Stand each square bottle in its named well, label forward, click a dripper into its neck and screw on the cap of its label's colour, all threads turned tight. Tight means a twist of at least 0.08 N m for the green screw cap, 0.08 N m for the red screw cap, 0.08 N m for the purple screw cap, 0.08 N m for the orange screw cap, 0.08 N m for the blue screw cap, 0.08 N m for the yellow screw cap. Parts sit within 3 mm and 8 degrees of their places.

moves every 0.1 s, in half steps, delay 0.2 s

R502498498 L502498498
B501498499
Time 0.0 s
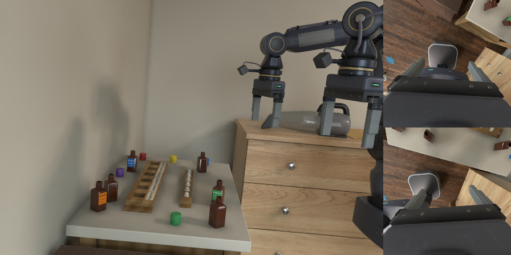C509 R557535513500600500470500595110e633457516 L580528426500600500470500595110e646457385

B505491495
L502500500 B511482490
B516472484
B520464479
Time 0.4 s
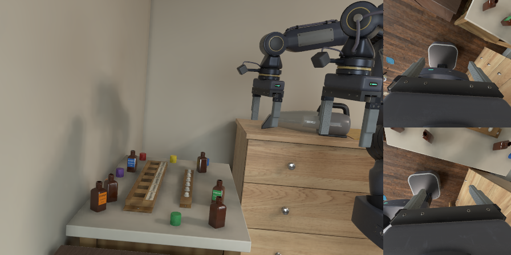C509 R555535517500600500471500596110e631457519 L577528429500600500471500596110e642457389

B525456475
B528450472
B531445469
B533440466
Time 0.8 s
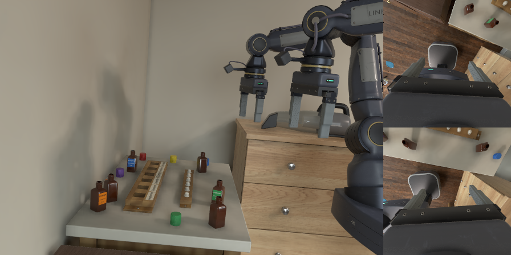C509 R546535539500600500478500597110e622457535 L561528450500600500478500597110e624457404

B534439465
B534437464
B534438465
B534438465
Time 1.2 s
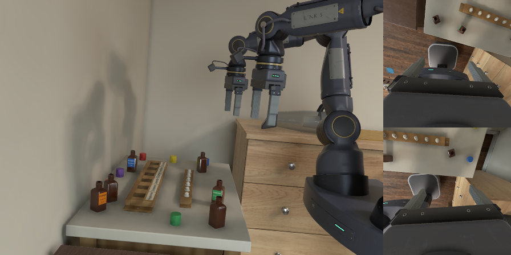C509 R535535571500600500487500599110e611457560 L542528481500600500487500599110e600457429

B531444468
B528450471
B524457475
R504496494 B521463479
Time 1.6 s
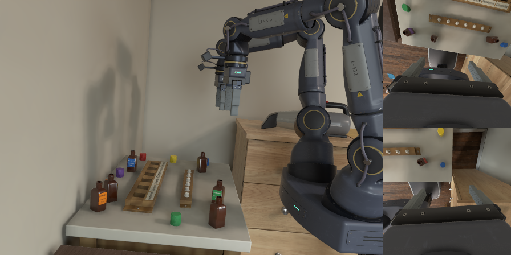C509 R529536602500600500497500600110e603457584 L527528512500600500497500600110e580457455

B516471484
B512480489
B506490494
hold
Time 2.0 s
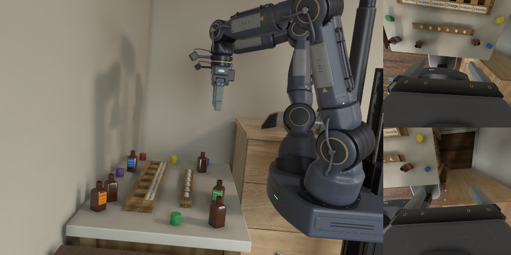C509 R526536619500600500502500600110e600457597 L520528529500600500502500600110e570457469

hold
hold
hold
hold
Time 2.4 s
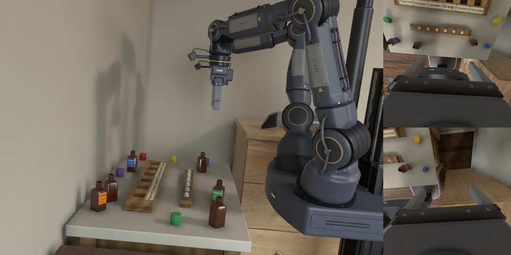C509 R526535619500600500502500600110e599457598 L520528530500600500502500600110e569457470

hold
hold
L503494492500516500460
L503492484500536500460
L505494462502566500460
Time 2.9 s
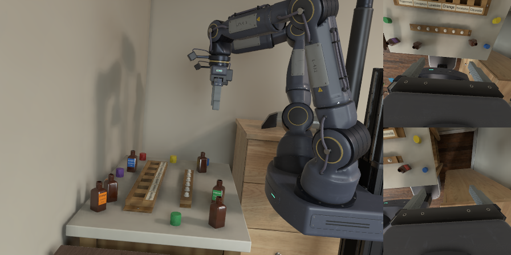C509 R526535620500600500502500600110e599457598 L520528530500600500503500600110e569457470

L510502441502590500460
L512524411500608500460
L514550393500610500467
L515582379500612500500
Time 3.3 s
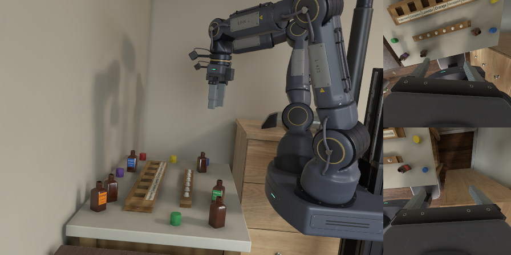C509 R526535620500600500502500600110e599457598 L521528521500600501551499586072e572456460

L517604379500612502500
L516614395500612502500
L512616415500610500500
L508610446500588500500
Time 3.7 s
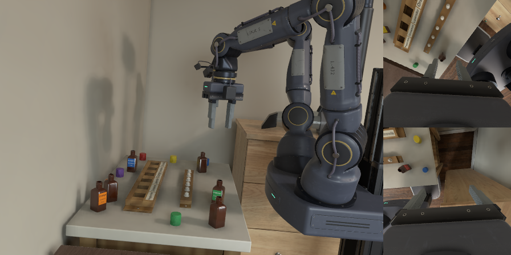C509 R526535619500600500502500600110e599457598 L524546497500600500597500524046e577457448

L506604468500564500500
L505576486500536502500
L502546494
L502518498
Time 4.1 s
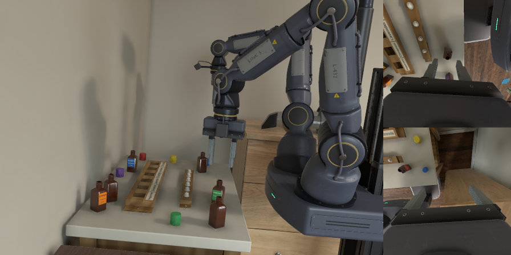C509 R526535619500600500502500600110e599457598 L525568487501600501595499468046e569460447

hold
hold
hold
hold
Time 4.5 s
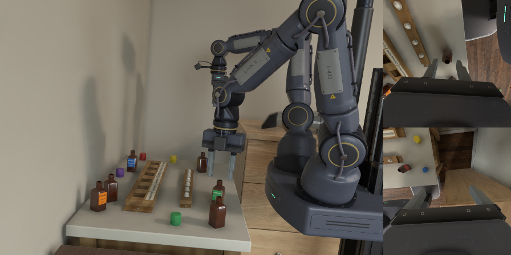C509 R526535619500600500502500600110e599457598 L525572487500600500594500466046e567460448

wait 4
L504514498
L504532498
L504548498
L502556498
L502548498
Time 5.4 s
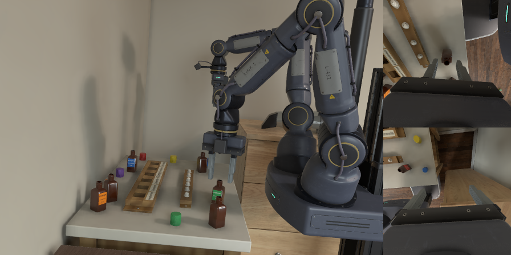C509 R526535619500600500502500600110e599457598 L525577487500600500594500466046e563462449

L502532498500500500500
L502514500
hold
hold
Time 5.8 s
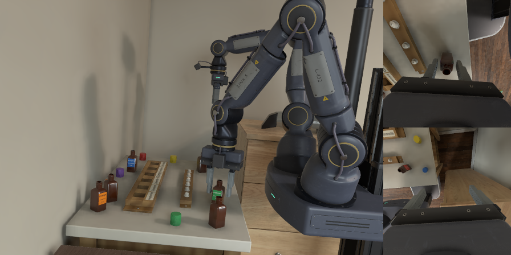C509 R526535619500600500502500600110e599457598 L525585487500600500594500466046e557464452

L502498498500500500475
hold
hold
hold
hold
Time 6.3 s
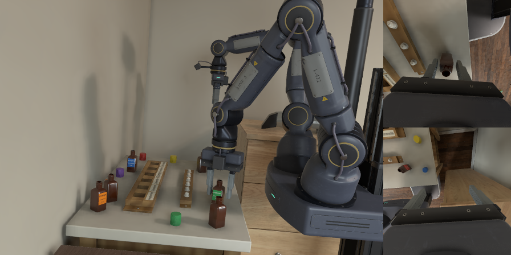C509 R526535619500600500502500600110e599457598 L526586487500600500594500466043e557464452

hold
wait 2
L500484500
L498466500500496502500
L492450497500480502500
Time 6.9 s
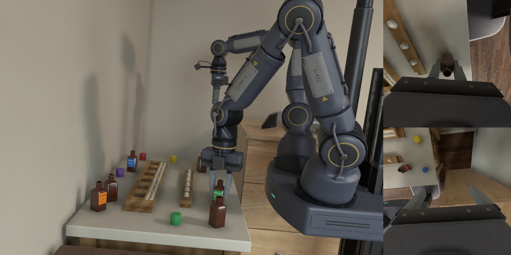C509 R526535619500600500502500600110e599457598 L526585487501600500594500466030e557464452

L480446497500460500500
L448462494500432498500
L416484492500408500500
L389498488500396500500
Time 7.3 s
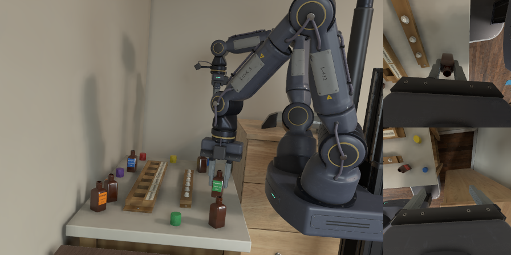C509 R526535619500600500502500600110e599457598 L522576487500600500599500485030e563462450

L371500485500394500500
L365500484500396500500
L363498484500394502500
L375498487500394502500
